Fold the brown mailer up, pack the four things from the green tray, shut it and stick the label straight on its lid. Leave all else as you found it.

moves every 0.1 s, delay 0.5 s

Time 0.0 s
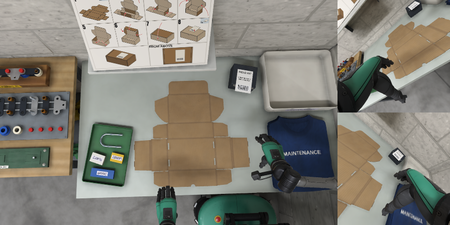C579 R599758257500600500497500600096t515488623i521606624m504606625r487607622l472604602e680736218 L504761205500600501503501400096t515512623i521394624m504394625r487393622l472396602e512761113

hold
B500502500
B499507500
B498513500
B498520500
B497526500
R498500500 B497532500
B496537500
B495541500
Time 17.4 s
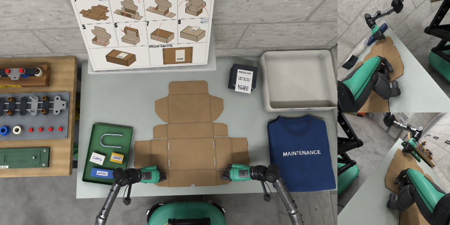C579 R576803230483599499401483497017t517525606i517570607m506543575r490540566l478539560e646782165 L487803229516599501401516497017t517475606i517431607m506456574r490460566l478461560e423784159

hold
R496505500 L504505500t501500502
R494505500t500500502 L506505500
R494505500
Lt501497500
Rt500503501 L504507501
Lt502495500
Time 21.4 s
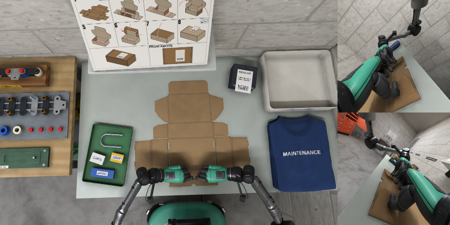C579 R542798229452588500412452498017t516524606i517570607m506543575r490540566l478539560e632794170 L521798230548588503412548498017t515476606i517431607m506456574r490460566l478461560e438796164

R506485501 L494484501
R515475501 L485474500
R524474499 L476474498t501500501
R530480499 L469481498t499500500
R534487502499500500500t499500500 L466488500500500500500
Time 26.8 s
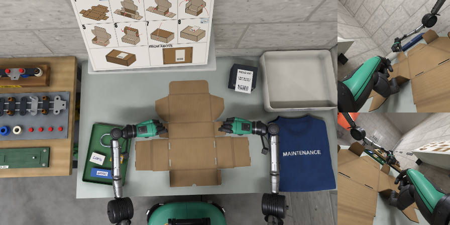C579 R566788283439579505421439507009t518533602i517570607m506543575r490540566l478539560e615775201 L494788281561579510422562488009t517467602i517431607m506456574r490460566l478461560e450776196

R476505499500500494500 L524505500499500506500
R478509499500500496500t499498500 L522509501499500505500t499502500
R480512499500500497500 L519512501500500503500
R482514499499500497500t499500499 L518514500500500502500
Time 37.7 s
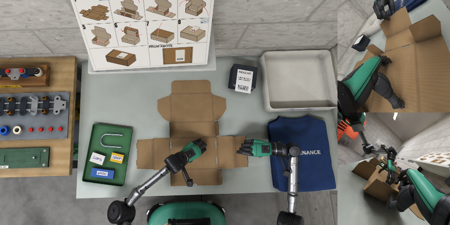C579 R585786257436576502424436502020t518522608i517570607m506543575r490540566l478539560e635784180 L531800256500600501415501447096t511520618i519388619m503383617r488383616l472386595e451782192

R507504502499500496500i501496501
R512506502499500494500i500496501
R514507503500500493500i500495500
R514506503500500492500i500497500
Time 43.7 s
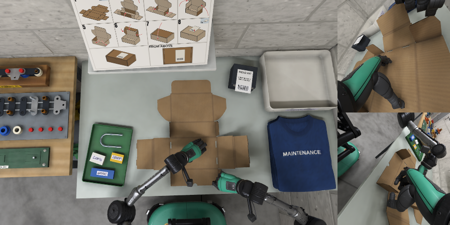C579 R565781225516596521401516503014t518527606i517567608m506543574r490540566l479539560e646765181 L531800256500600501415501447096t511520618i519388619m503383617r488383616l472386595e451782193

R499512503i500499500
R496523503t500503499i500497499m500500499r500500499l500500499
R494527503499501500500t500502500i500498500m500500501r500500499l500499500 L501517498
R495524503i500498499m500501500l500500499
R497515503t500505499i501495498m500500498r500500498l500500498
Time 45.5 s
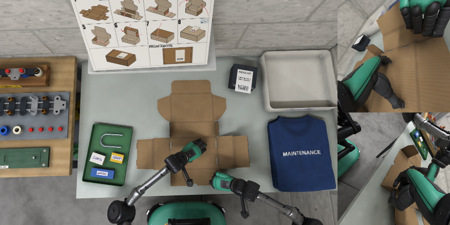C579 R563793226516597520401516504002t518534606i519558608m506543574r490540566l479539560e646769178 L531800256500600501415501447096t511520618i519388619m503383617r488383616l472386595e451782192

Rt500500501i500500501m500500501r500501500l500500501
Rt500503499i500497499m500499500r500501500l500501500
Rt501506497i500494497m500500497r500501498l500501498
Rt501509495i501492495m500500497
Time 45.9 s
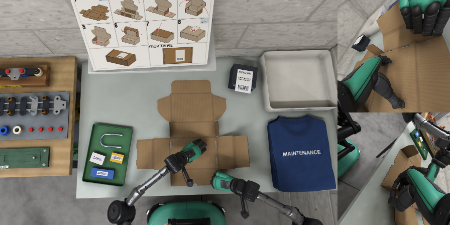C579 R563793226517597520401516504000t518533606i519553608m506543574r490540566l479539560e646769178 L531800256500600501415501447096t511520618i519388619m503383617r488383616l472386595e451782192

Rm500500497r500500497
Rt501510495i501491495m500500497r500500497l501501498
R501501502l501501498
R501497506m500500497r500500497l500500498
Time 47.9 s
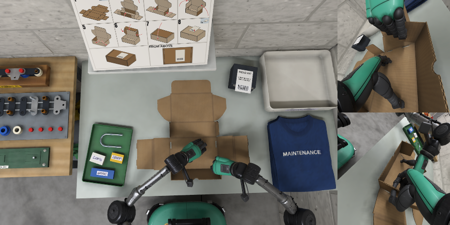C579 R562788243516597520401516503000t518536606i520550606m506545563r490542556l478542551e638769188 L531800256500600501415501447096t511520618i519387619m503383617r488383616l472386595e451782193

Ri501493497r500501500
hold
hold
Rt501506498i501496499
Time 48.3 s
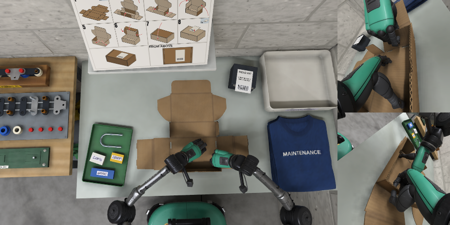C579 R562792251516597520401516504000t517535606i520550606m506545563r490542556l478542551e635771191 L531800256500600501415501447096t511520618i519387619m503383617r488383616l472386595e451782193

R501507503t500501500i500499500r500499500
R501506503t500499500i500501500
R501504503i500500499
R501496503i500501500
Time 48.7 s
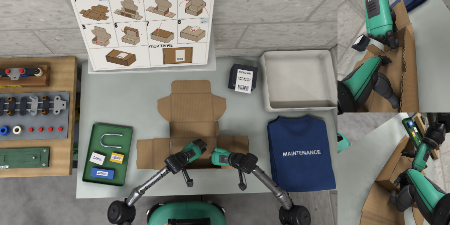C579 R562794252516597520401515504000t517535605i520550606m506545563r490543556l478542551e634771191 L531800256500600501415501447096t510520618i519387619m503383617r488383616l472386595e451782193

R501487504
R501475511t500494501i499508501m500500501r500500501l500500501
R500467519t499487500i498518500m500499506r500500503l500499504
R500470527t500491501i498515501m500500506r500499503l500499503
R500480532t500497500m500500506r500498507l501498505
R500489537t500503500i499501501m500500506r500499505l500500503
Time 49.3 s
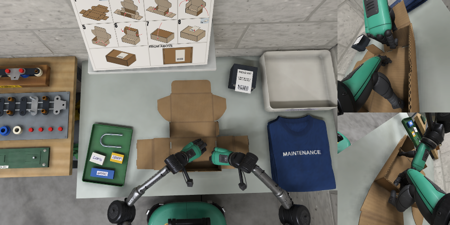C579 R562792253516597520401516504000t517534606i520551606m506545563r490542556l478542551e634771191 L531800256500600501415501447096t511520618i519387619m503383617r488383616l472386595e451782193

R500494540t500503500r500499504l500500503 Lm501502502
R500499541r500500502l500500502
R500505541r500500502
R500513541m500500501r500500502
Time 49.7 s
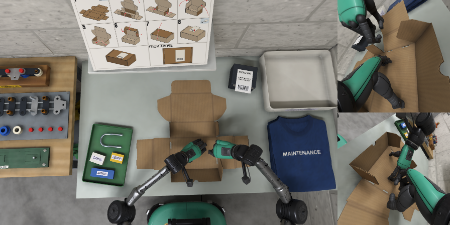C579 R562779261516597520401516504017t517524606i518567607m506544569r490541559l478541554e629765198 L531800256500600501415501447096t511520618i519387619m503383617r488383616l472386595e451782193

R501519539l501500501
R501515525
R501507510l500499501
Rl500499501 L501517498497500503500
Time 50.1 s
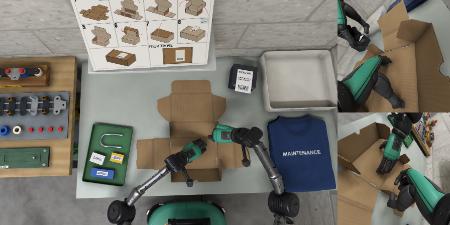C579 R562777277516597519401516503014t517527606i517567608m506544573r490540564l478540558e619759206 L531800256500600501415501447096t511520618i519387619m503383617r488383616l472386595e451782193

hold
hold
hold
hold
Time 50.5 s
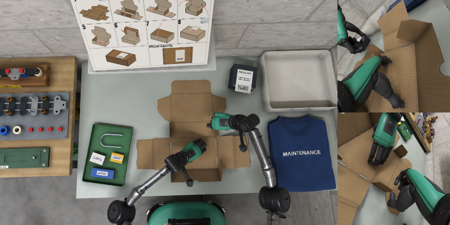C579 R562782289516597519401516503013t517527606i517567608m506544574r490540566l479540559e608755210 L531800256500600501415501447096t511520618i519387619m503383617r488383616l472386595e451782193

R501503503
hold
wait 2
R501512502t500501500i500499500
R501523503t501504499i501496499m500500499r500500499l500500499
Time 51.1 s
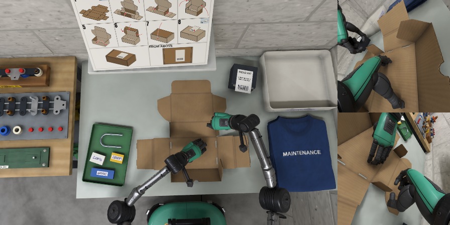C579 R562782290516597520401516504013t517527606i517567608m506544574r490540566l479539560e608755210 L531800256500600502415501447096t511520618i519387619m503383617r488383616l472386595e451782192

R501529503t500501500i500499500m500499500r500501500l501500500e503509497
R500526503t501504499i501496499m500500499r500500499l500500499
R501517502t500500501i500500501m500500501r500500501l500500501
Rt500501500i500498500m500501500r500500499l500501500
Rt500499501i500501501m500500501r500500501l500500501
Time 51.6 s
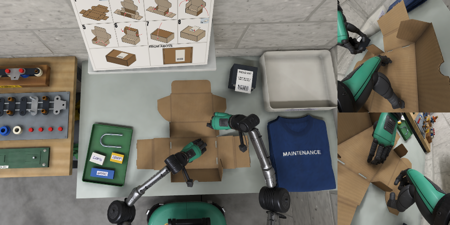C579 R562783290516597520401516504013t517527606i517567608m506544574r490540566l479539560e608756210 L531800256500600502415501447096t511520618i519387619m503383617r488383616l472386595e451782192

Rt500501500i500497500
Rt500504500i500495500
Rt500505500
Ri501495500 Lt504494502
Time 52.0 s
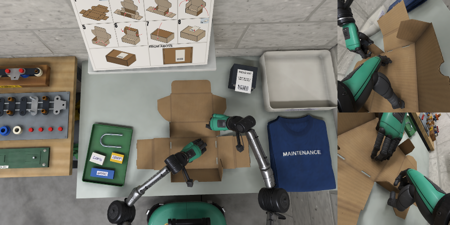C579 R562793290516597520401516504008t518531606i518563607m506543574r490540566l479539559e609760209 L531800256500600502415501447096t511520618i519388619m503383617r488383616l472386595e451782192

Ri501495500
Rt500502500i501495500 Lt504494503
Rt500497500i500495500
Rt500498500i500499500
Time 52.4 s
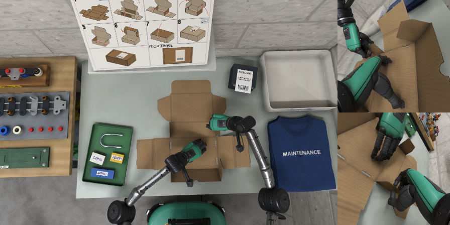C579 R562793290516597520401516504005t518532606i518560608m506543574r490540567l478539560e609760209 L531800256500600502415501447096t511520618i519388619m503383617r488383616l472386595e451782192

Rt500501498i500498498m500500499r500500499l501500499
Rt501508496i501495496m500500497r500500497l501500497
Rt501511495i502491495
Rt500500501i500501501m500500501r500500501l500500501
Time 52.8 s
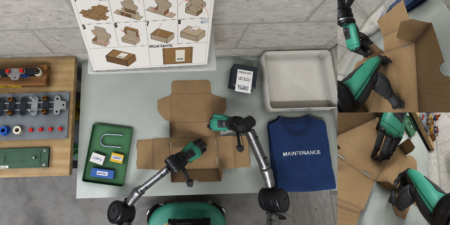C579 R562793290516597520401516504000t518535607i519555608m506543574r490540567l478539560e609760209 L531800256500600502415501447096t511520618i519388619m503383618r488383616l472386595e451782192

Rt500503499i500498499m500500501r500500501l500500501
Rt501507497i500495497m500500498r500501498l500501498
Rt501510495i501492496r500500497l501500497
Rt501509495m500500497r500500497l501500497
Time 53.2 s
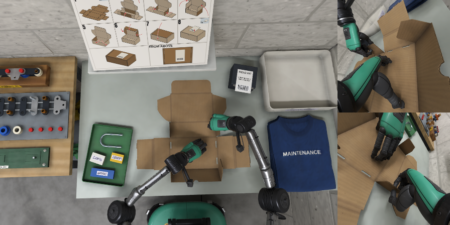C579 R562793290516597520401516504000t518536605i519552606m506544573r490540565l479539558e609760209 L531800256500600502415501447096t510520618i519388619m503383618r488383616l472386595e451782192

Rt501510495i501492496m500500497r500500497l501501498
Rm500500497l500500498
Rm500500497r500500497l500500498
R501502502m500500497r500500497l500500498
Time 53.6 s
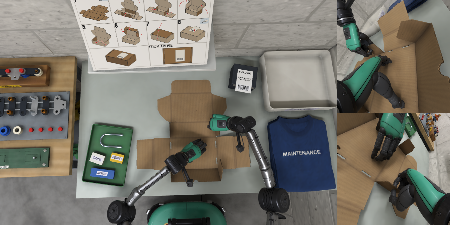C579 R562793290516597520401516504000t518536606i520552607m506544572r490541564l479539557e609760209 L531800256500600502415501447096t510520618i519388619m503383618r488383616l472386595e451782192

R501498498
R501494494
R501492489m500500497r499501498l500501498
R501491487
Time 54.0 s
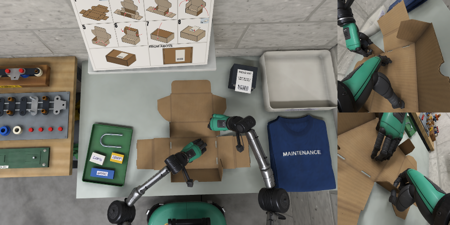C579 R562793290516597520401516503000t517536606i519552607m506544569r490540560l479540555e609760209 L531800256500600502415501447096t510520618i519388619m503383618r488383616l472386595e451782192

R501492485
R500493484m500500498r500502499l500501499
R500496483
R500499483
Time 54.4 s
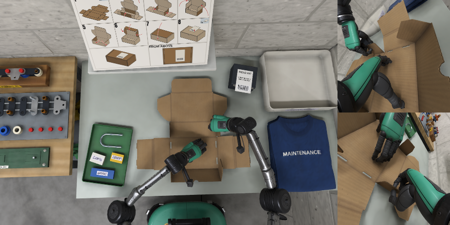C579 R562791288516597520401516504000t517536607i519552607m506545567r491540558l479540553e611760208 L531800256500600502415501447096t511520618i519388619m503383618r488383616l472386595e451782192

R501502483t503511493m500499498
R501505483
R501508482
R501511482
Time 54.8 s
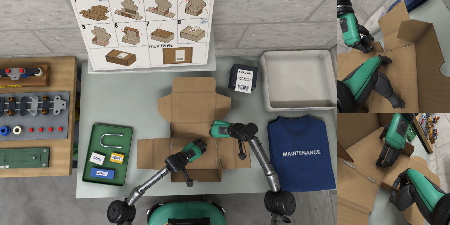C579 R562788281516597520401516504000t517536607i519551607m506546565r490542556l478541551e616762206 L531800256500600502415501447096t511520618i520388619m504383618r488383616l472386595e451782192

R501513483
R502516485
R502519486
R501520487
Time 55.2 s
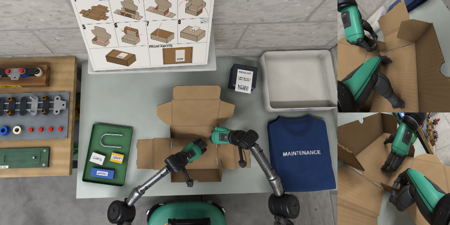C579 R562788274516597521401515504000t517536607i519551607m507545563r490543556l478542551e621765203 L531800256500600502415501447096t511520618i520388619m504383618r488383616l472386595e451782192

R502517493
hold
hold
hold
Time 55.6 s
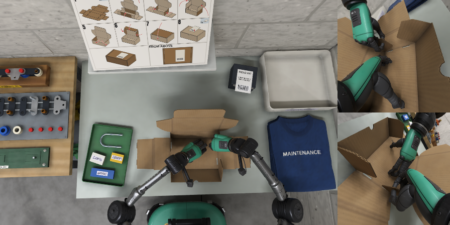C579 R562792266516596521401515504000t517536606i519551607m507546560r490543556l478542551e626768198 L531800255500600502415501447096t510520618i519388619m504383618r488383616l472386595e451782192

L496497499497501501500t504496502i502501501m500501501
Ri501495497 L491477498498502500500t504500500i502497499m500499500r500498499l500498499
L489461500501502498500t503507497i501494497m500497499r500496498l500497497e490484505
L487458498502502496500t501510495i500493495m500496498r500496497l500496497
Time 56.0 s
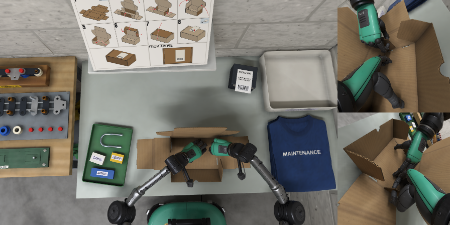C579 R562794263516596522401516504000t515535607i520550606m507545559r490543556l478542551e629770195 L531800255500600502415501447096t510520618i519387619m504383618r488383616l472386595e451782192

R501507501 L484464495503505494500t500507496i500495497
L482471492503509492500
Rt505513493 L481477491503511490500t501501499
L479481490503511490500
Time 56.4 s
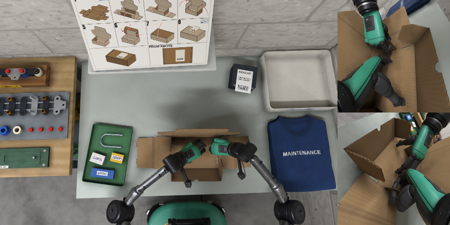C579 R562795263516596521401516504000t515535607i520550606m507545559r490543556l478542551e629770195 L529794255501600501414501449096t514518619i521386619m504383618r488382615l472386595e450780193

L479482489504511490500
L480483490503510491500
L488490495502506495500
L497498499500502498500
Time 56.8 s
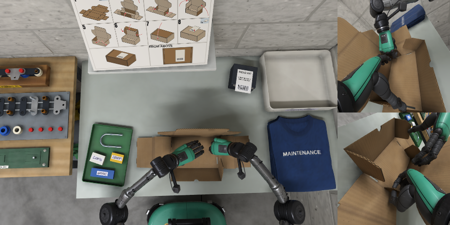C579 R562795263516596521401516504000t515535607i520550606m507545559r490543556l478542551e629770196 L522778252511599505410513458096t514526615i521380615m504379616r487379613l471383592e444776192

hold
hold
Rt506513492i501496498
hold
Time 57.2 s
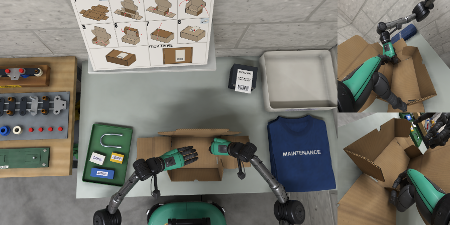C579 R562795263516596521401516504000t516535607i520550606m507545559r490543556l478542551e629770196 L514770247526596509408527473096t515526615i521380616m504379616r488379613l471383592e437778186

L500501502
L500502502
L500502502
hold
hold
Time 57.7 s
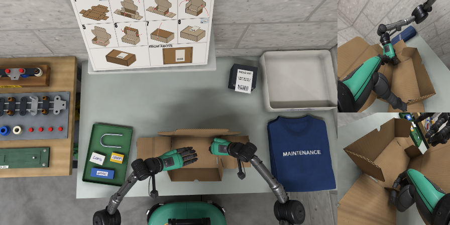C579 R562795263516596521401516504000t516535607i520550606m507545559r490543556l478542551e629770196 L514770247527596508408528473096t515526615i521380616m504379616r488379613l471383592e436778185

hold
Lt505497502i500499499
Lt532477506i502492495m500495500r500498500
Lt557447499i504485489m500485497r498491497l498499499
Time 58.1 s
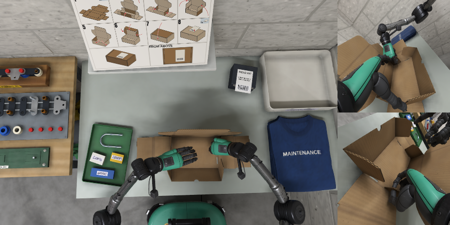C579 R562795263516596521401516504000t517535606i520550606m507545559r490543556l478542551e629770195 L514771247527596508408528473096t515526615i521380616m504379616r488379613l471383592e436778185

Lt559418480i504486490m501477492r497486493l494497497
Lt528405461i504485487m501474486r496481487l491498498
Lt489418460i502490490r497487490l492498497
Lt474449474l495498497
Lt477478491r499496496l497498497
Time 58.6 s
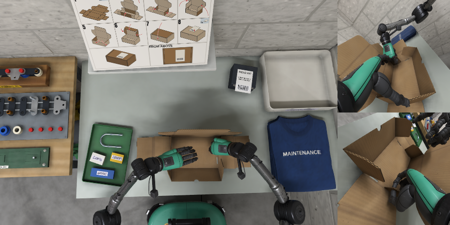C579 R562795263516596521401516504000t517535606i520550606m507545559r490543556l478542551e629770195 L514771247527596508408528473096t534516619i522375613m504376616r487378612l471383592e436778185

Lt487493499l498497497
L498507498502502498500t494497500
L494518493506506495500
L491527490509508493500
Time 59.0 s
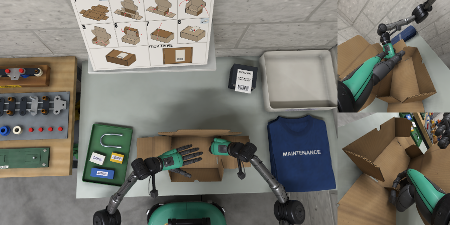C579 R562795263516596521401516504000t517535606i520550606m507545559r490543556l478542551e629770195 L514771247527596508408528473042t575410579i526358598m504348603r483358600l462380589e436778185

L490530489510509492500
L490529488510509491500
L491529488510509491500
L493523492508507494500
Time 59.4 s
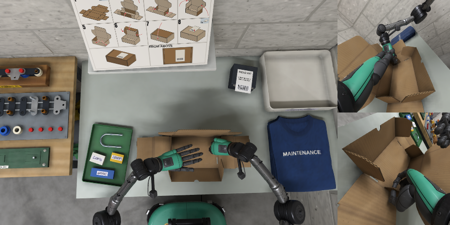C579 R562795263516596521401516504000t517535606i520550606m507545559r490543556l478542551e629770195 L513773246529595510408531476029t557396575i526357596m504347602r483355597l460377585e436779184

L497511497
L500503501500501500500
hold
hold
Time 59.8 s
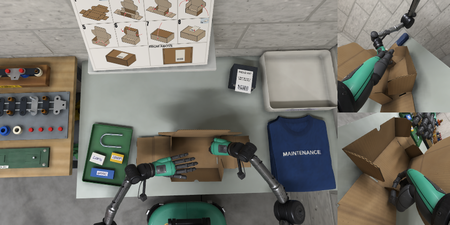C579 R562795263516596521401516504000t517535606i520550606m507545559r490543556l478542551e629770195 L509785241542588520411544494029t556396574i526357596m504347602r483355597l460377585e432788170

L498510505500501500500
L496520508
L498520507
L500515506501500500500
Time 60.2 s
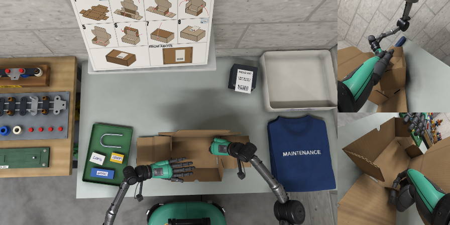C579 R562795263516596521401516504000t517535606i520550606m507545559r490543556l478542551e629770195 L508789240547586522412548501029t556396574i526357596m504347602r483355597l460377585e431791164

Rt505514492i500497499 L500509504
hold
hold
hold
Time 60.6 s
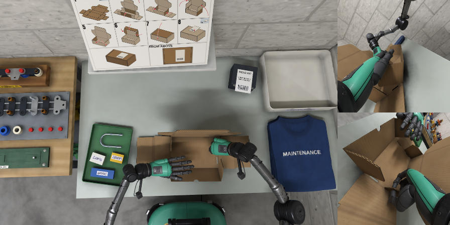C579 R562795263516596521401516504000t517535607i520549607m507545559r490543556l478542551e629770195 L507794242547586521412548502029t556396574i526357596m504347602r483355597l460377585e432792164

Lt499500500
L502502503499500500500
L505504512496502500500
L508506521492504500500
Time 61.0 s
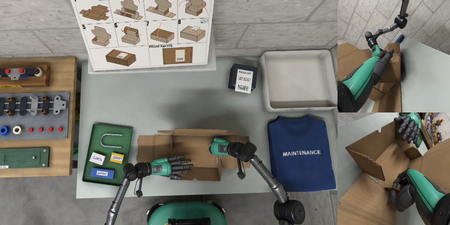C579 R562795263516596521401516504000t518535607i520549607m507545559r490543556l478542551e629770196 L507797242547585522412548503029t556396574i526357596m504347602r483355597l460377585e433793163

L507507522491503501500t499500501
L504509520492501501500
L502512518493500501500t498500502
L501514516493500500500t500501502
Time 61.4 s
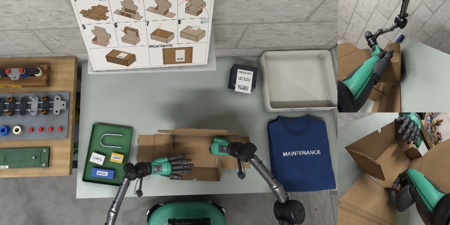C579 R562795263516596521401516504000t518535607i520550607m507545559r490543556l478542551e629770196 L507797243547586521412548502029t555396574i526357596m505347602r483355597l460377585e433793163

L501515514493500500500
L501515511493500500500
L501515508494500501500t503502502
L501515504493500501500t504503502
